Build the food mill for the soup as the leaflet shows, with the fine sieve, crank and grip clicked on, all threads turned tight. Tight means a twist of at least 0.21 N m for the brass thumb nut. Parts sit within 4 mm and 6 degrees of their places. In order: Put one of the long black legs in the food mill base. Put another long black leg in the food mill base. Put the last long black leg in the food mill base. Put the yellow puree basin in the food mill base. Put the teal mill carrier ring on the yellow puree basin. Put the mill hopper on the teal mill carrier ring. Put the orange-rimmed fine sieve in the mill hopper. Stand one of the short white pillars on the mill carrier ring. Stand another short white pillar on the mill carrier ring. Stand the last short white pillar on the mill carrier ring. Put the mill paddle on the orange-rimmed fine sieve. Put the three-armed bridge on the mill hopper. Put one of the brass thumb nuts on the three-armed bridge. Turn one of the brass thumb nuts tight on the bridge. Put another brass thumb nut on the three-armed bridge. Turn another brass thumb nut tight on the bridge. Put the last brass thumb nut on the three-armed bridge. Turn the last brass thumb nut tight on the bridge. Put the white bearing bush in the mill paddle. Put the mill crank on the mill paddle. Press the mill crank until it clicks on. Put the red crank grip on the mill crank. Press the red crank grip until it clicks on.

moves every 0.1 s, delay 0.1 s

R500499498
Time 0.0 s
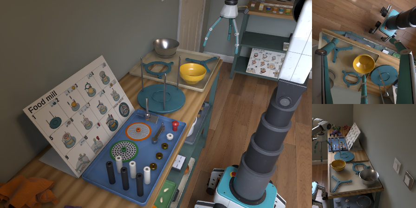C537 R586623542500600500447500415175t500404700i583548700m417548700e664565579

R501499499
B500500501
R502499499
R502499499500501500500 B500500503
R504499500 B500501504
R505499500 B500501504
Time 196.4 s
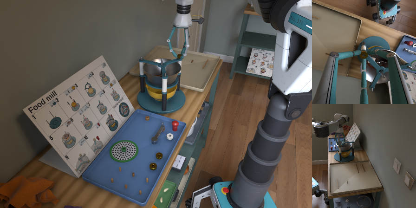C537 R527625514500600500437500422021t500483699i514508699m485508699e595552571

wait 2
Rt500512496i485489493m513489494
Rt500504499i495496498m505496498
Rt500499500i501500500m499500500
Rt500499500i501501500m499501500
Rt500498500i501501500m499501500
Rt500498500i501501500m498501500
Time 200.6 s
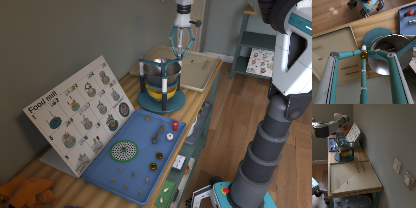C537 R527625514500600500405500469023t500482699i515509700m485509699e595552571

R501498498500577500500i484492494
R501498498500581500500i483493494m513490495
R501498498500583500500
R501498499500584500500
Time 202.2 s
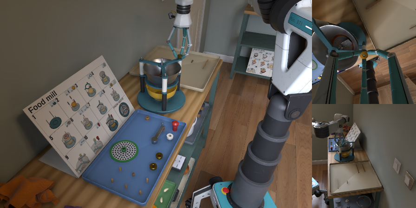C537 R527625514500600499600500502021t500483698i515509699m486509699e595552571

R501498498500584500500
R501498498500584500500e502501501
R501498498500584500500t500513496i480490492m516488493
R501498498500583500500t500510497i484492494m513490495
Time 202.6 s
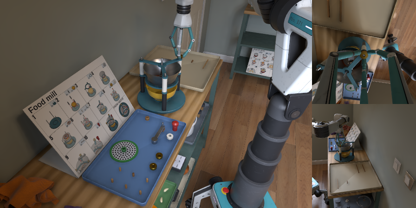C537 R527625514500600500564500423021t500483698i515509699m486509699e595552571

R501498498500583500500i483492493m514489494
R501498499500583500500i484492494m513490495
R501498499500580500500
R501498499500559500500
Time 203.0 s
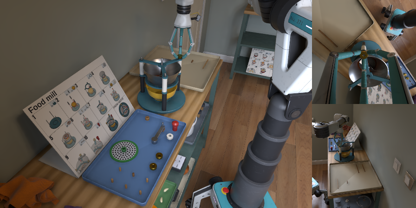C537 R527625514500600500480500402022t500482699i515509699m485508699e595552571

R501498499500535500500
hold
hold
hold
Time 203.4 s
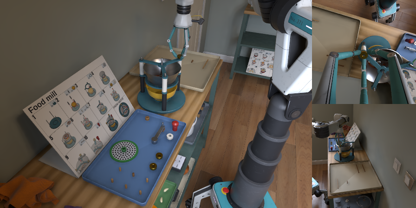C537 R527625514500600500435500424022t500483699i515509699m485508699e595552571

hold
Rt500508498i488494496m510493496
Rt500503499i496498499m504498499
Rt500499500i501500500m499500500
Rt500499500i501501500m499500500
Rt500498500i501501500m498501500
Rt500498500i501501500m498501500
Rt500498500i502501500m498501500
Rm498501500
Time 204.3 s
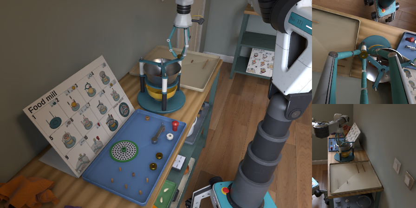C537 R527625514500600500434500425028t500479699i517511700m482510700e595552571

Rt500499500i502501500m498501500
Rt500499500
R501499499500496500500t500499501
R501499499500475500500i501500500
R501499499500451500500t500499500
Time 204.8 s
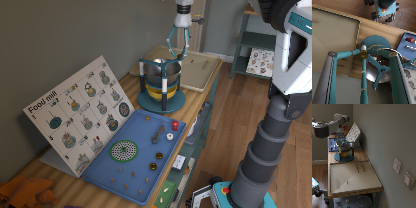C537 R527625514500600500436500423033t500477700i520512700m480511700e595552571

R501499498500432500500
R501499498500422500500
R501499498500419500500
R501499499500417500500
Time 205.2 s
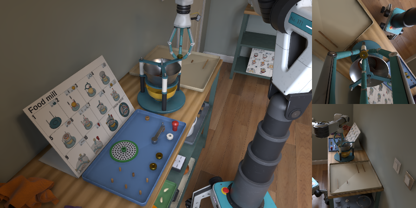C537 R527625514500600500500500400034t500477699i520512700m480511700e595552571

R502499499500417500500
R502498499500417500500
R501498499500417501500e503501501
R501498499500416501500
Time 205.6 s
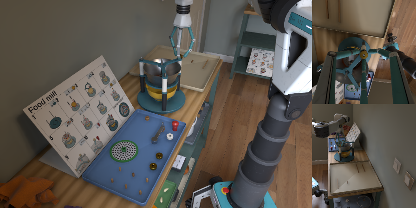C537 R527625514501600500577499437034t500477699i520512700m480511700e595552571

R501499498500416501500
R501499498500416500500
R501499498500417500500
R501499499500417500500
